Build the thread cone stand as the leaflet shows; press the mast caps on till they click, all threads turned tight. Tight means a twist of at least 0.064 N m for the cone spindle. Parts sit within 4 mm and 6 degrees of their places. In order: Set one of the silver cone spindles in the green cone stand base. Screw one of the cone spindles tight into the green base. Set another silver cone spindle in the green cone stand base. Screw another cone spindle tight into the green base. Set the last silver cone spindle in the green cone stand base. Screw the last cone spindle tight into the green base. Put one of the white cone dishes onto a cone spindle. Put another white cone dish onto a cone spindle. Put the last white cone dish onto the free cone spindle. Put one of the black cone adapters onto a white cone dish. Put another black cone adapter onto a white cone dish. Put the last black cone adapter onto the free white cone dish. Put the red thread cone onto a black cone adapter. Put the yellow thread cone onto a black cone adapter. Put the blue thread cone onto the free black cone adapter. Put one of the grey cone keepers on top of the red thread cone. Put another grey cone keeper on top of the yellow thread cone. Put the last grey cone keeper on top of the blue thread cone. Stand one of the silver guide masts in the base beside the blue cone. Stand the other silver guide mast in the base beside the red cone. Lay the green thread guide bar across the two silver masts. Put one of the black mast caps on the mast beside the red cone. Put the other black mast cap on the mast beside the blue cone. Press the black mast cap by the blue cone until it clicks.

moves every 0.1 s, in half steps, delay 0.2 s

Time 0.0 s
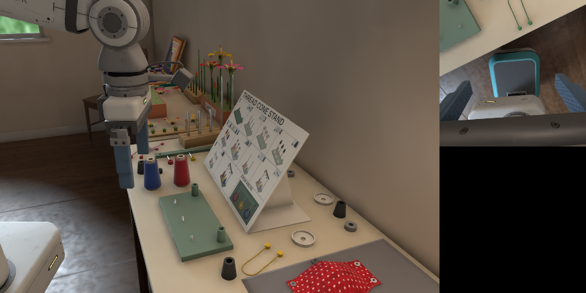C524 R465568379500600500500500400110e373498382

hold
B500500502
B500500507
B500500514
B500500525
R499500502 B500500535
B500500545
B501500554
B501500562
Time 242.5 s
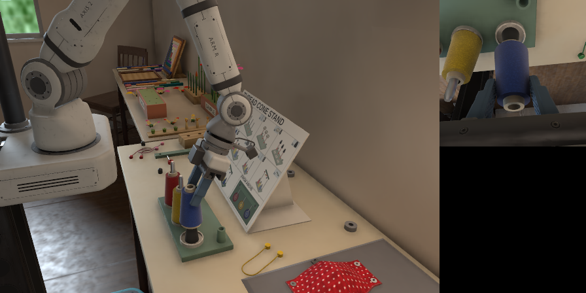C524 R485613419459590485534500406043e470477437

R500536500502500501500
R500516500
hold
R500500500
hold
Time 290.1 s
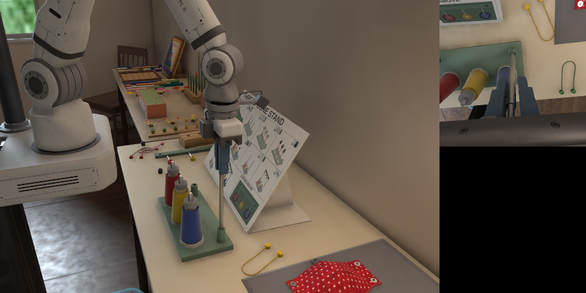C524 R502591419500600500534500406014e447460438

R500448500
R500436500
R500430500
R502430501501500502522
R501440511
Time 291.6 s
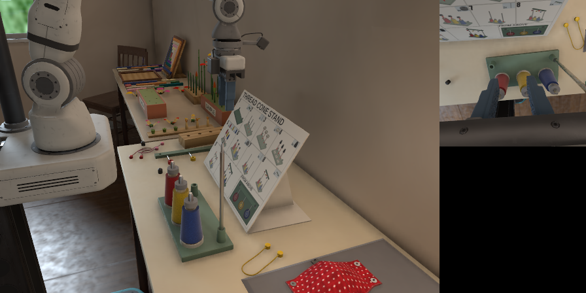C524 R506566464499600500534500406036e431453457

R510500634
R510500634
R510502636
R510502636
R510502634
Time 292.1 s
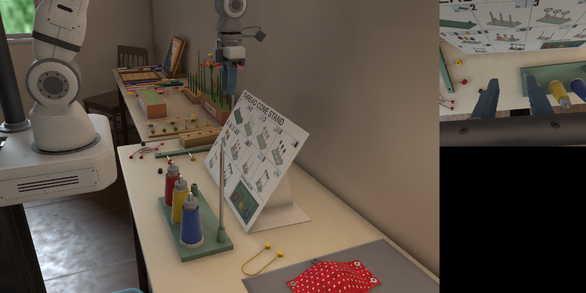C524 R508566498499600500534500406036e437456468

R512502635501500498500
R510502634
R510504634
R510504634
R510504634
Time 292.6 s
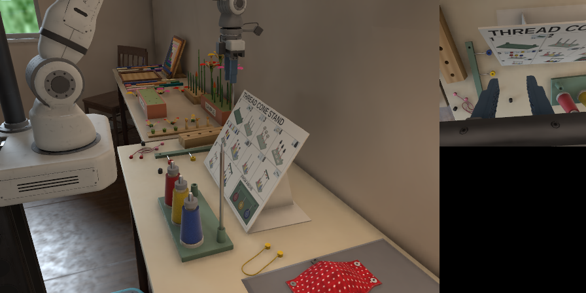C524 R510566532500600499534499406036e444463484

R510504634
R511504633
R511504633
R510506630
R508510628
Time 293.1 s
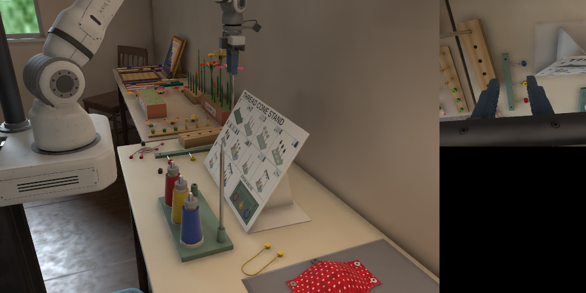C524 R513567566500600500534500406036e452477504

R508512615
R508516598
R505516566
R503516538
R502508515
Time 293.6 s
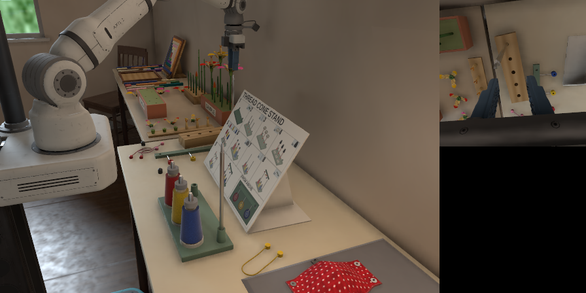C524 R515570592500600500534500406036e457498521

hold
hold
hold
hold
R503512511495500503500
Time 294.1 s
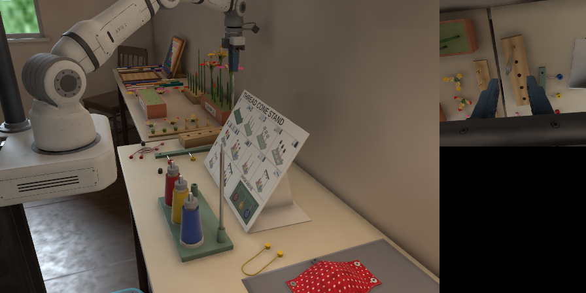C524 R515571594500600500534500406036e457500523

R507526519491500503500
R506550516
R501562504498500501500
R497566495
R497568495
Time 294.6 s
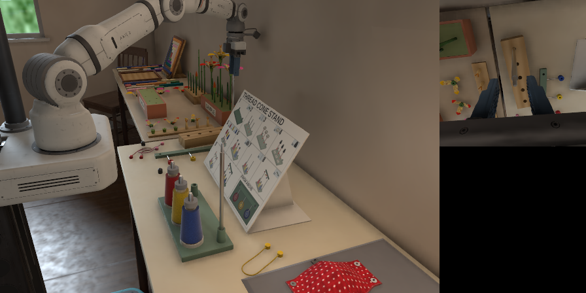C524 R516580597498600496534497406036e460510527

R499562498
R499548498
R499526498
hold
hold
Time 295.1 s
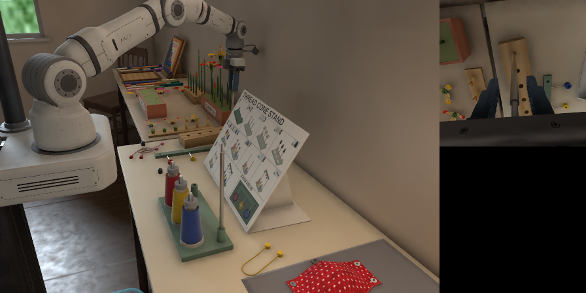C524 R516593596498600496534497406036e461513528

R500498500500500500464
hold
hold
hold
hold
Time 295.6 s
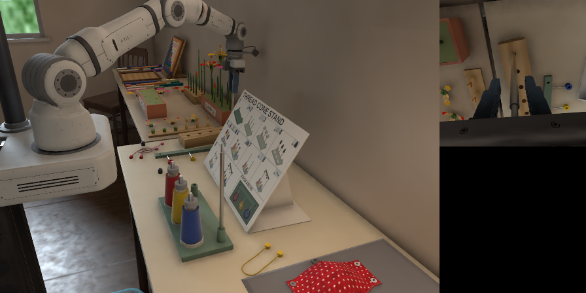C524 R516593596498600496534497406018e461514528

hold
hold
hold
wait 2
R500482500
R499464502
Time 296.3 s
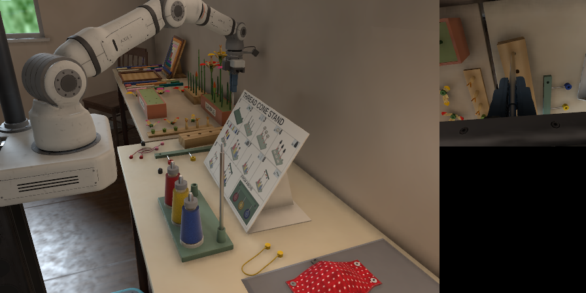C524 R516593596498600495534496406009e461514528

R501444502
R500432500
R492418485
R480412463
R464418433
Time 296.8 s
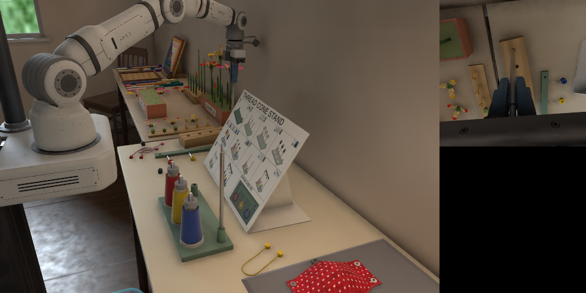C524 R515580596498600496534497406009e459508526

R453432411
R450448394500500500500
R451458385
R452466381500502500500
R453472378500500500500
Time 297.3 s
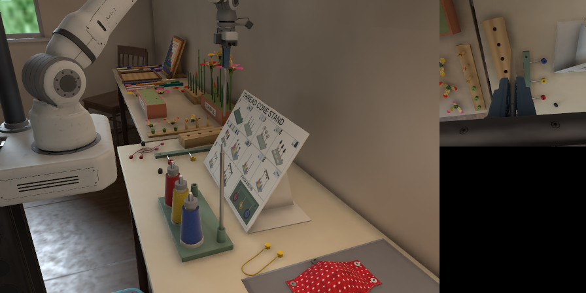C524 R505564573499600497534497406009e448477508

R455480376500500500500
R458484373500500500500
R461490372
R463492370500500500500
R468496369
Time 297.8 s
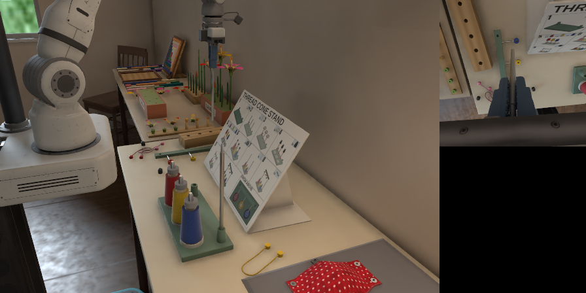C524 R493559542499600498534498406009e434459485

R470500370500500500500
R474506369500500500500
R476510368
R481516367500500500500
R483522368
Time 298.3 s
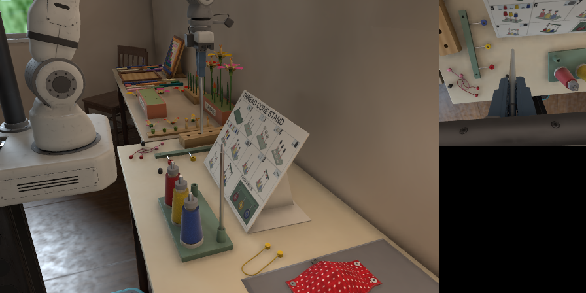C524 R486560509500600499534499406009e421451466

R486532371500500500500
R491540376
R496552394
R500556416
R503550449500500500500
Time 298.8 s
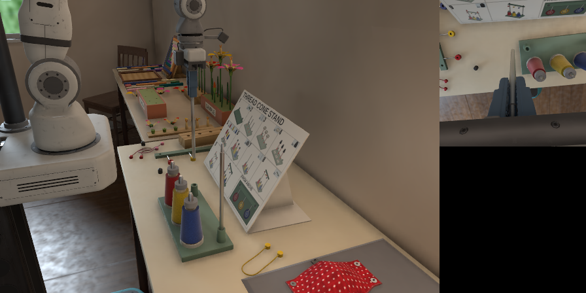C524 R482569478500600500534500406009e415449458

R504538474
R502520492
hold
R500500500
hold
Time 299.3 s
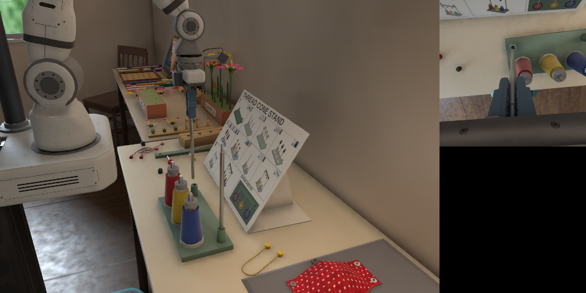C524 R482577471500600500534500406009e421450458

hold
R502508501
R504516501
R504520501
R502518501
R500512500
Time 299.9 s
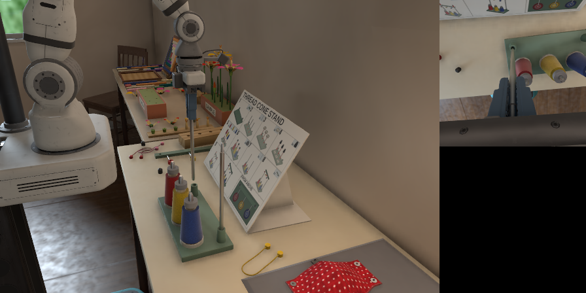C524 R483579471500600500534500406009e423451458

hold
hold
hold
R500502500
R500506500498500499500
R500510500
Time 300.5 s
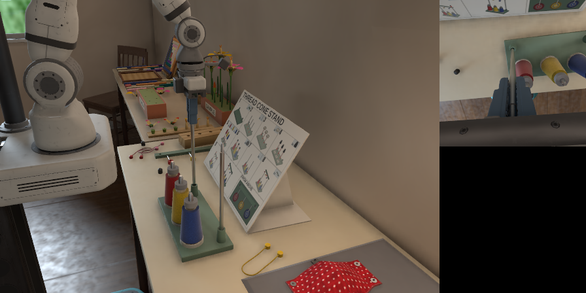C524 R483581471500600500534500406009e425451459

R500512500
R500512500
R500512500
R500510500
R500510500
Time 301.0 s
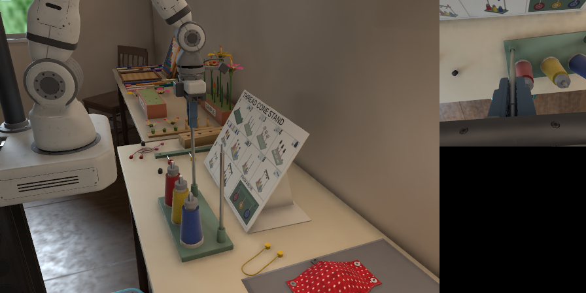C524 R483584471500600500534500406009e428452459

R500512500
R500512500
R500512500
R500510500
R500512500
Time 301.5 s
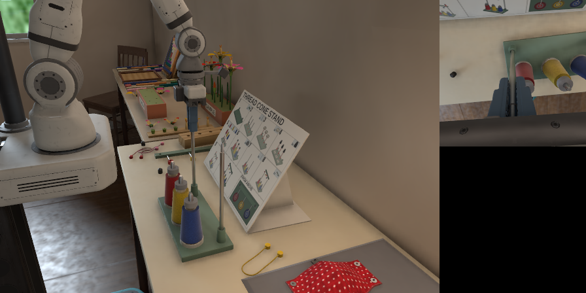C524 R483588471500600500534500406009e431453460

R500512500
R500512500
R501510498
R501510498
hold
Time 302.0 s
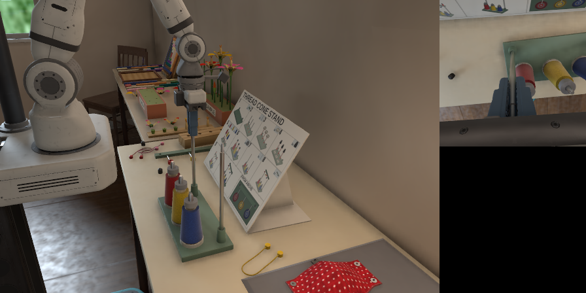C524 R483591471500600500534500406009e434454461

hold
R500500500
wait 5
R498500499500500500510
R498500499500500500505
hold
hold
